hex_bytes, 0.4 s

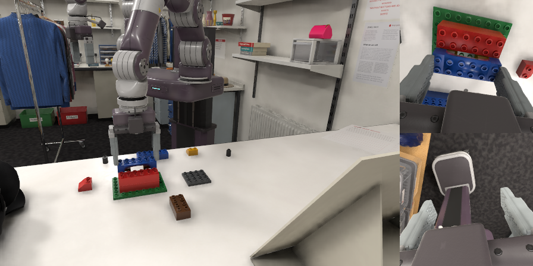R -449 94 1049, 0 100 0, -77 0 64, 94. L -153 288 601, 0 100 0, -94 0 -33, 89. Base. Camera 364, 1 34 94, 100 -3 0

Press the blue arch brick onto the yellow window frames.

8057FD8018008008000007DA7F37AB7FE8057EA000800800800
